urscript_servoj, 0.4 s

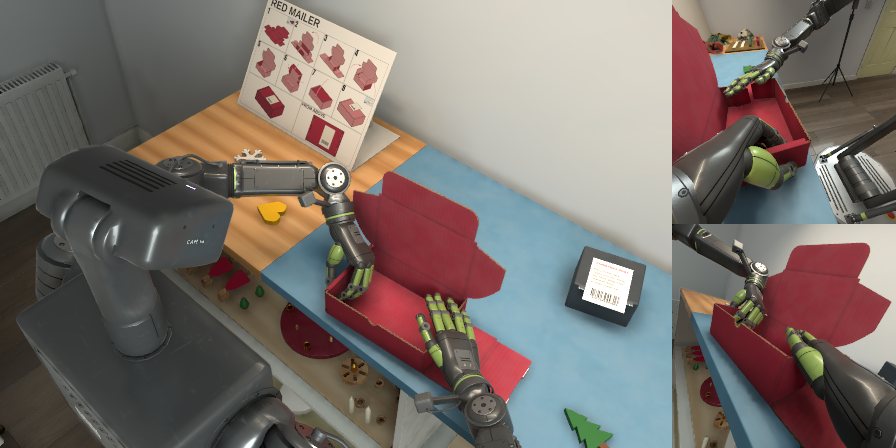R joints 34 58 -62 103 128 -14 -54, 461 -127 869, 15 58 -80, 68 52 51, 27, tips 52 105 74, 27 144 97, 5 150 107, -18 144 98, -40 123 85. L joints 69 29 -81 67 123 -79 -45, 439 75 895, -55 -7 -84, -9 100 -2, 8, tips 18 -34 124, 20 -57 124, 4 -57 123, -12 -57 121, -27 -57 109. Torso joints 437. Base. Camera -141 -454 1893, 51 47 -72, 68 -74 0
servoj([0.6015, 1.0128, -1.0905, 1.7925, 2.2408, -0.2444, -0.9468]) # right
rq_move(183) # right
set_thumb([0.052, 0.105, 0.074]) # right
set_index([0.027, 0.144, 0.097]) # right
set_middle([0.005, 0.150, 0.107]) # right
set_ring([-0.018, 0.144, 0.098]) # right
set_little([-0.040, 0.123, 0.085]) # right
servoj([1.2016, 0.5063, -1.4116, 1.1727, 2.1524, -1.3739, -0.7793]) # left
rq_move(235) # left
set_thumb([0.018, -0.034, 0.124]) # left
set_index([0.020, -0.057, 0.124]) # left
set_middle([0.004, -0.057, 0.123]) # left
set_ring([-0.012, -0.057, 0.121]) # left
set_little([-0.027, -0.057, 0.109]) # left
set_torso([0.437])
set_base([0.000, 0.000, 0.0000])

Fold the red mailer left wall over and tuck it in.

servoj([0.5766, 0.9970, -1.0746, 1.7756, 2.2490, -0.2575, -0.9724]) # right
set_index([0.026, 0.144, 0.096]) # right
set_middle([0.005, 0.153, 0.102]) # right
set_ring([-0.019, 0.140, 0.102]) # right
set_little([-0.039, 0.123, 0.085]) # right
servoj([1.1911, 0.4904, -1.4202, 1.1430, 2.1558, -1.3876, -0.7833]) # left
rq_move(218) # left
set_thumb([0.018, -0.032, 0.123]) # left
set_index([0.020, -0.061, 0.124]) # left
set_middle([0.004, -0.062, 0.123]) # left
set_ring([-0.012, -0.062, 0.121]) # left
set_little([-0.027, -0.062, 0.109]) # left
set_base([0.000, 0.000, 0.0005])
